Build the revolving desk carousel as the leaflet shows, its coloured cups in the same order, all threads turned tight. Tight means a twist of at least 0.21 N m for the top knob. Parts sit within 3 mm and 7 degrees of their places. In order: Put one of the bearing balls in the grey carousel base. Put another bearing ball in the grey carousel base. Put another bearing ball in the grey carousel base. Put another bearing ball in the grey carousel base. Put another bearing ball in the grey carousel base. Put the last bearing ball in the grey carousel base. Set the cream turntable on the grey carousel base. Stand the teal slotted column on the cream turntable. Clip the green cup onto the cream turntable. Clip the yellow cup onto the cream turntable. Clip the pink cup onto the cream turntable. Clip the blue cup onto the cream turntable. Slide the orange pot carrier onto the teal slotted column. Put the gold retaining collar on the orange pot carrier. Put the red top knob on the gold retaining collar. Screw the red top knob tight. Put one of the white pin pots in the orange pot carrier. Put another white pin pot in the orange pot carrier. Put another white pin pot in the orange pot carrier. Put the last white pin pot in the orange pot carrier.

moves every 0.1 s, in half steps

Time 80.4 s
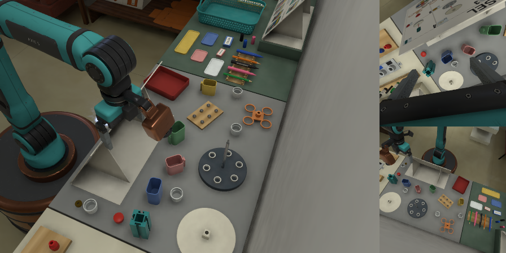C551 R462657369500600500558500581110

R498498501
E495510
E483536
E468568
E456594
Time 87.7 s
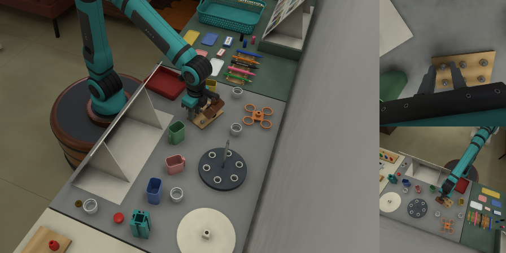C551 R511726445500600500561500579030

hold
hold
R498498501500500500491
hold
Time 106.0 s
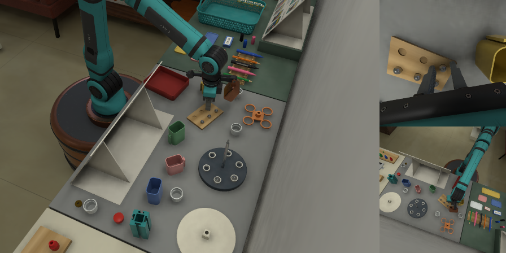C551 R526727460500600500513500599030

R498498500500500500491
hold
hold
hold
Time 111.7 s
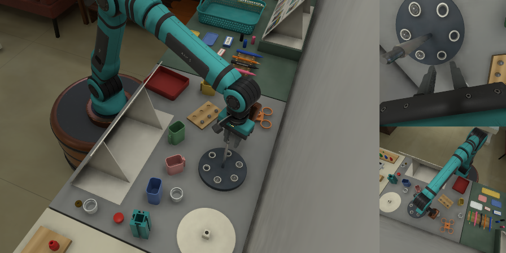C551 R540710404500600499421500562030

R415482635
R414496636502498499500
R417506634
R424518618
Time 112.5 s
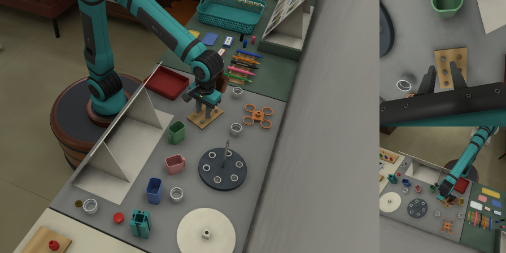C551 R519716437500600500421500561030

hold
hold
hold
R500512500
R499526498
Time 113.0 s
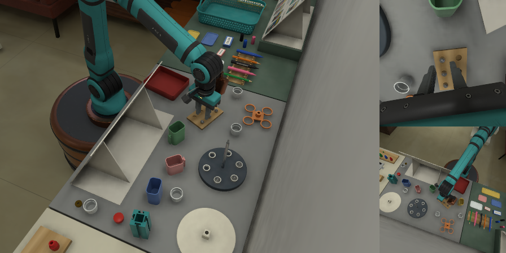C551 R519717438500600500421500561030

R497542500
R498544501
R497538502
R500526500
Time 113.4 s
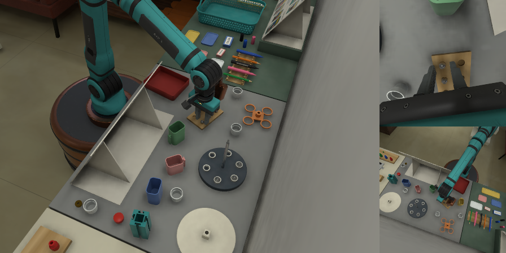C551 R519724438500600500421500561030

R498512501
hold
hold
R498498501500498500491
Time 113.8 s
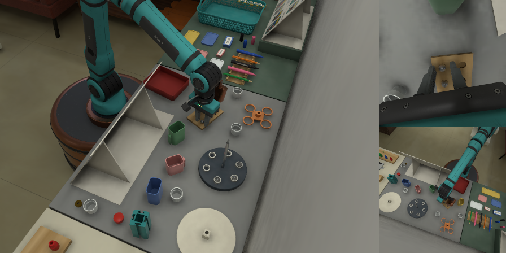C551 R519727438500600500421500561030

hold
hold
hold
R498496501500500500479
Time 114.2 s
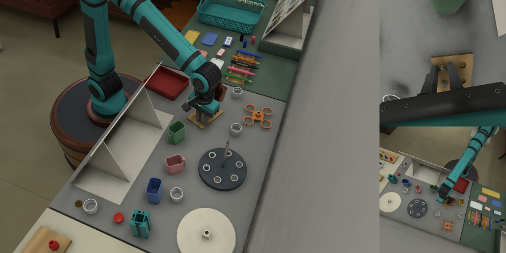C551 R519727438500600500420500560021

hold
hold
hold
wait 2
R499476498
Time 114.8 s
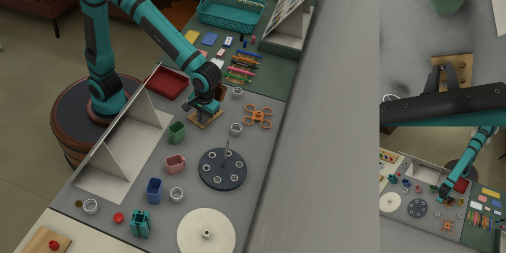C551 R519727438500600500420500560014

R498454491500502500500
R496434465499506498500
R494434436500510497500
R493442399502514496500
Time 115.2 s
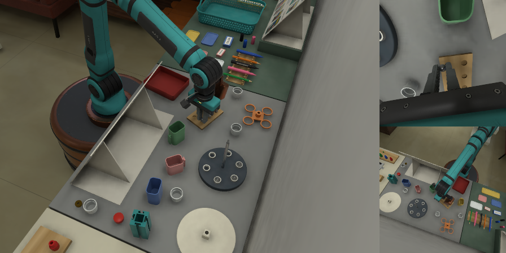C551 R518717431501600500423501563014

R491452374503518497500
R490464357502518499500
R492474352500516497500
R498484353
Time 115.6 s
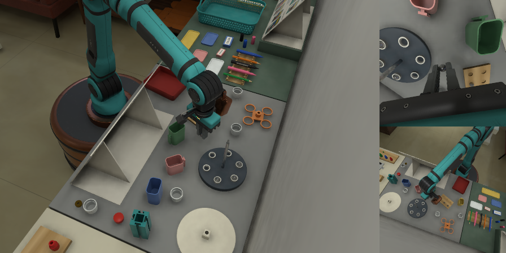C551 R517711406503600502429501571014

R504494359497500500500
R516506381496486504500
R523520411494474506500
R523530449496474504500
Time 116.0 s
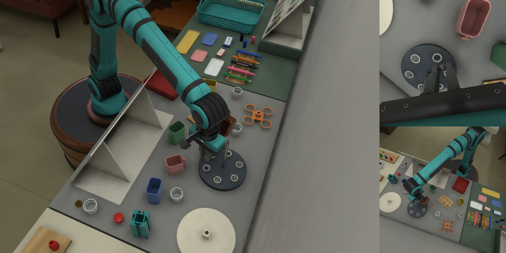C551 R520713386501600501424500564014

R514536477497484503500
R506526495498494501500
hold
hold
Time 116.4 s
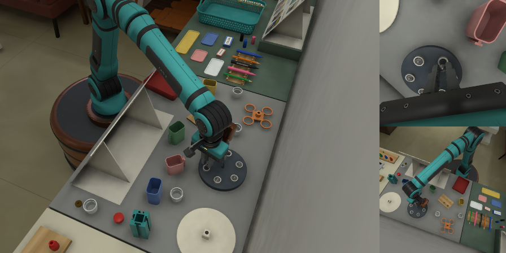C551 R521717384500600500421500561014

R500498503
hold
R500500503
R500508503
R500516503
R500524503
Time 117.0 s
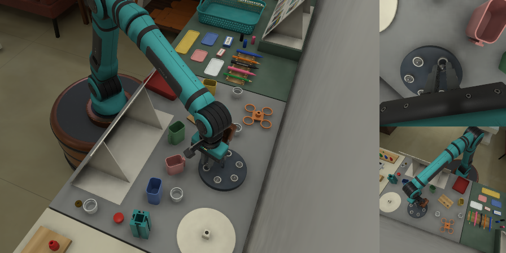C551 R521719384500600500421500561014

R500526503
R500520503
R498514501
hold
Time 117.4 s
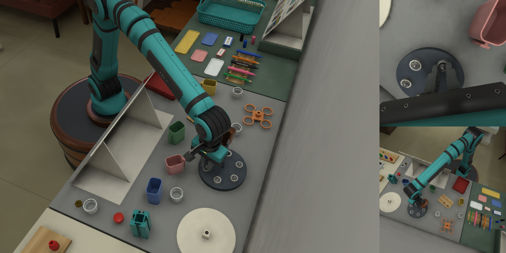C551 R521723384500600500421500561014

hold
R500498503
hold
hold
R500496503500500500510
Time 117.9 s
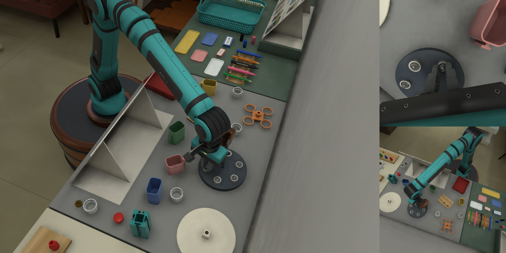C551 R521724384500600500421500561014

hold
hold
hold
R498486501
R498462504
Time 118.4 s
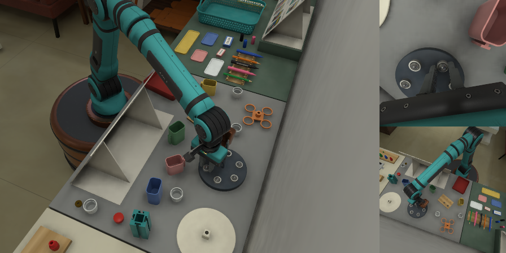C551 R521723384500600500421500561024

R491442512500506497500
R482434529502512493500
R477442556504512492506
R483452586503502495500
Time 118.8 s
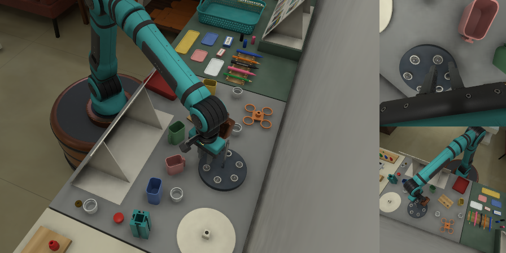C551 R519713388503600501424502565025

R495464615503486497500
R508474635500470500500
R517484644498458501500
R523492649498452504500
